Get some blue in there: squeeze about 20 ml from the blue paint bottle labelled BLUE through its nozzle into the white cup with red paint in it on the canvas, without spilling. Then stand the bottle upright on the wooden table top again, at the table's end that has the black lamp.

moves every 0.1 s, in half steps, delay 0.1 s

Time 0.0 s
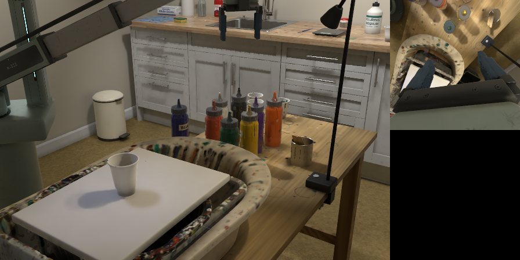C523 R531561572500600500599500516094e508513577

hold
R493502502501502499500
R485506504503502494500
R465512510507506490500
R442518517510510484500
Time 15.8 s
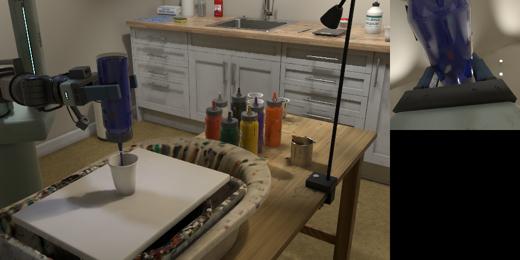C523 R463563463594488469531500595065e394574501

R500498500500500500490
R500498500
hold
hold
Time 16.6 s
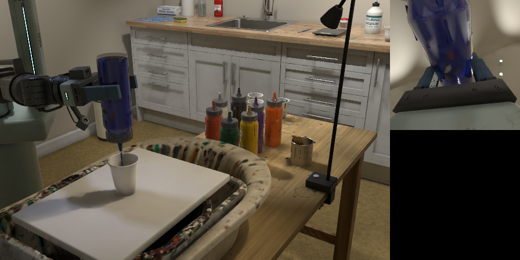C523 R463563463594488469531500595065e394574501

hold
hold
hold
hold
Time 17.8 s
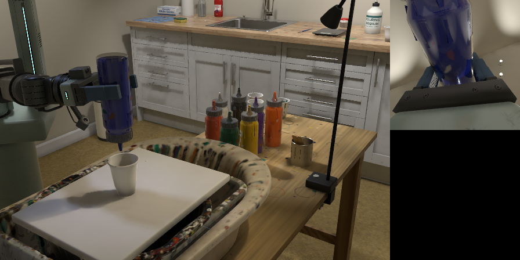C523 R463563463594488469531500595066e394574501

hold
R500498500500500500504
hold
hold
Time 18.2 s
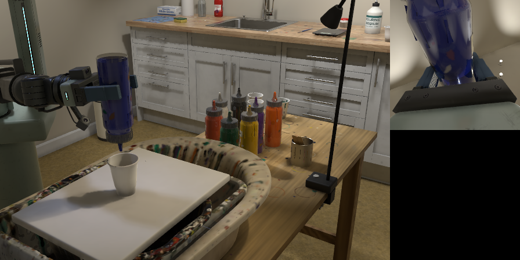C523 R463563463594488469531500595066e394574500

hold
hold
hold
hold
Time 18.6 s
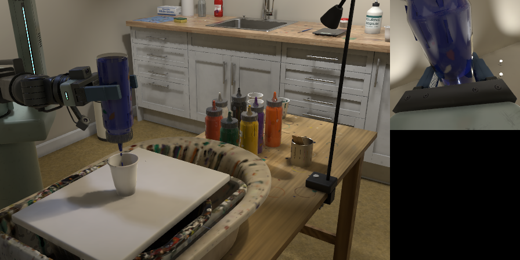C523 R463563463594488469531500595066e394574500

hold
hold
hold
hold
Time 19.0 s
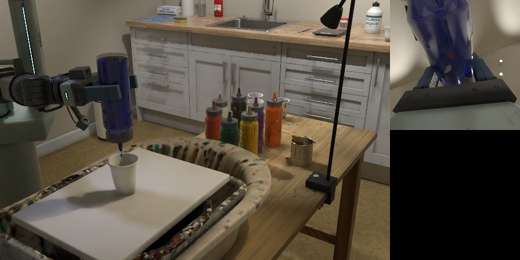C523 R463563463594488469531500595066e394574500

hold
hold
hold
hold
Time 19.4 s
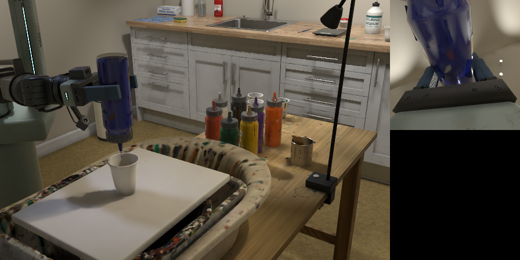C523 R463563463594488469531500595066e394574500

hold
hold
hold
hold
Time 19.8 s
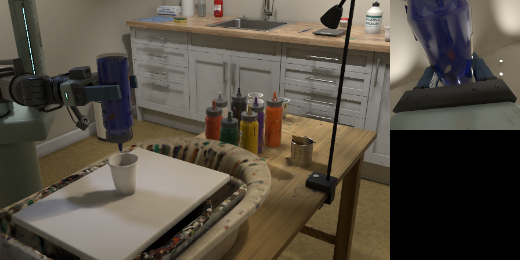C523 R463563463594488469531500595066e394574500

hold
hold
hold
hold
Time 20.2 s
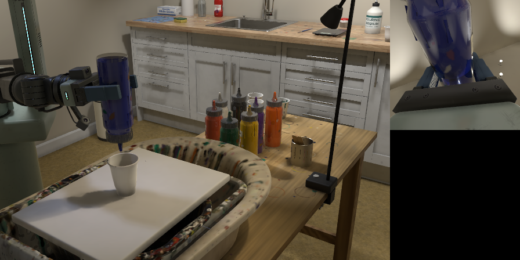C523 R463563463594488469531500595066e394574500

hold
hold
hold
hold
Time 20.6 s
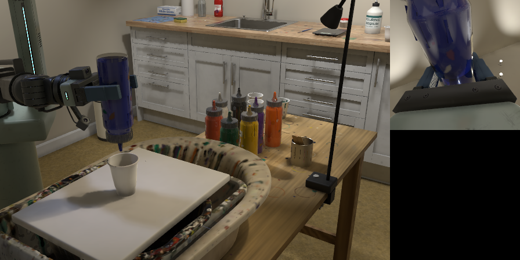C523 R463563463594488469531500595066e394574500

hold
hold
hold
hold
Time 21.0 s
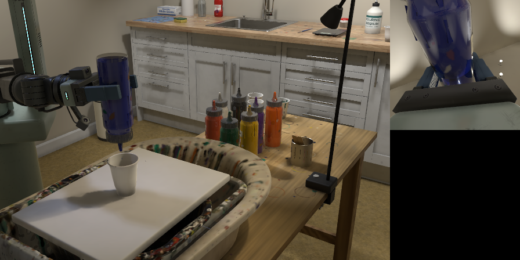C523 R463563463594488469531500595066e394574500

hold
hold
hold
hold
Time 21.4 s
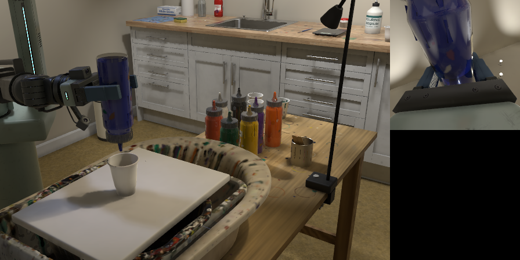C523 R463563463594488469531500595066e394574500

hold
hold
hold
hold
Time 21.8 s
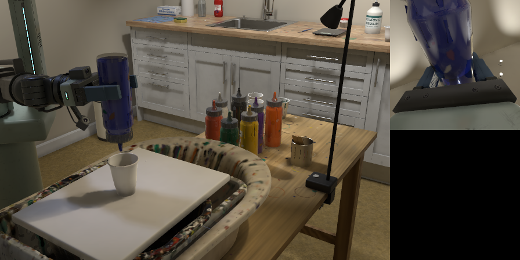C523 R463563463594488469531500595066e394574500

hold
hold
hold
hold
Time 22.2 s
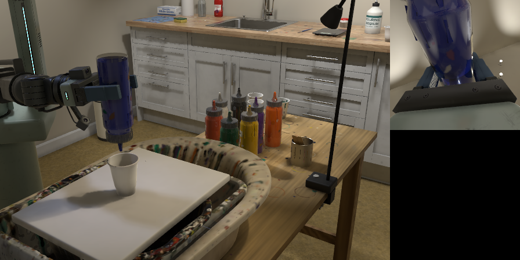C523 R463563463594488469531500595066e394574500

hold
hold
hold
hold
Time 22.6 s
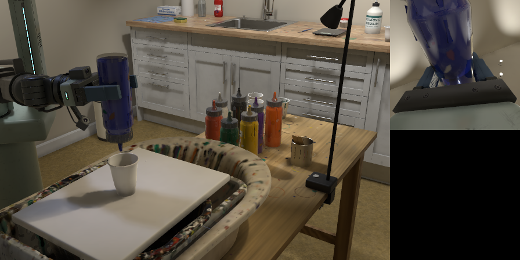C523 R463563463594488469531500595066e394574500

R499498496501500499507
R497500492506500497500
R493500482514500497500
R491500475523500494500
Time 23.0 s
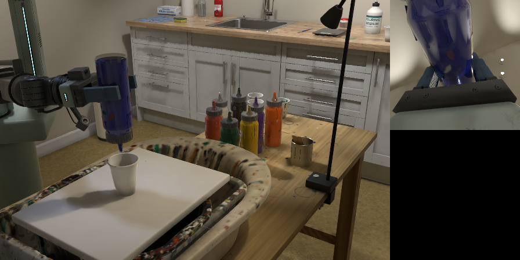C523 R462563461594488468531495595066e393574499

R488502463528500491500
R488504458532500490500
R485504452537500488500
R485504452538500487500
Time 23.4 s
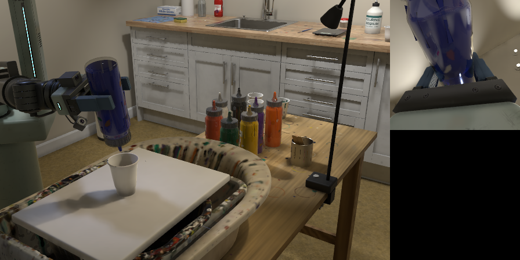C523 R459564451593489465529467590066e392575492

R485508455538500487500
R487510456539500488500
R485512458539500488500
R485514458539502488500
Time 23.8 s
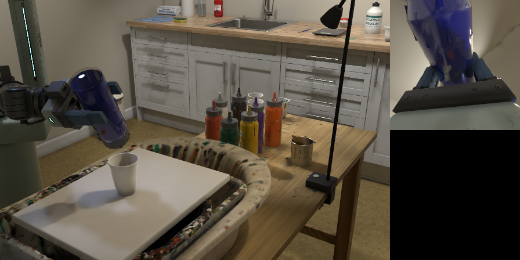C523 R456566443592490463526444579066e390576485

R487516462537502488500
R488518463538500487500
R490520465539500488500
R490520468539500488500
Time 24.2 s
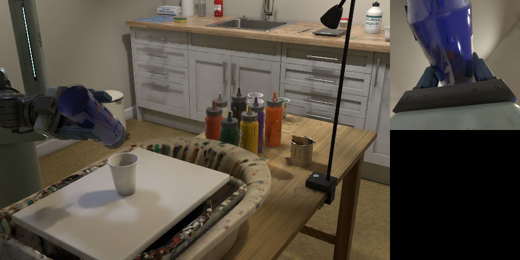C523 R454570436591492460520423561067e388578480

R491520472539500488500
R491520475541500487500
R493520479539500488500
R493520482538500487500
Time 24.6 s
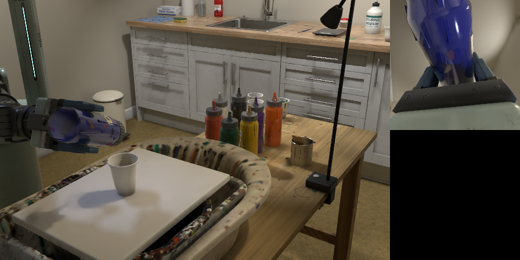C523 R452575430591496458511407534067e387580475

R496522485539500488500
R497520492539500488500
R500518508539498488500
R505514532538496487500
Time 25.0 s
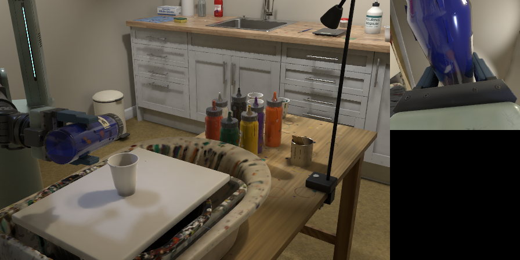C523 R451579429591499458504401510067e387582474

R512510565538492489500
R517504592535488490500
R520500609532484492500
R520498614532484492500
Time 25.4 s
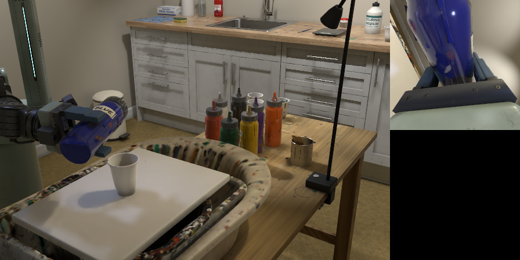C523 R454580446594502466496401484067e387582487

R523498617531484494500
R522498618531484494500
R522498621531484497500
R522498618531484497500
